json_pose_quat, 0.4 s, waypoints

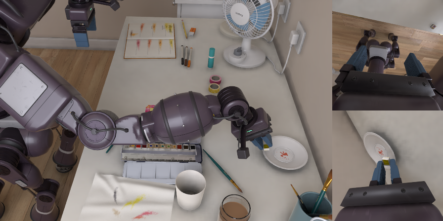R 1004 -328 795, 61 3 -79, -79 9 -61, 16. L 457 -42 951, 0 0 -100, 0 -100 0, 94. Camera 767 -985 1485, -4 74 -67, 100 6 0
{"right": {"position": [1.004, -0.328, 0.795], "rotation": [0.248, -0.641, 0.695, -0.210], "gripper": 0.016}, "left": {"position": [0.457, -0.042, 0.951], "rotation": [0.001, 1.000, 0.001, 0.000], "gripper": 0.094}}

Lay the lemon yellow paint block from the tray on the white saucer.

{"right": {"position": [1.040, -0.329, 0.792], "rotation": [0.247, -0.638, 0.698, -0.211], "gripper": 0.009}, "left": {"rotation": [0.001, 1.000, 0.001, -0.001]}}
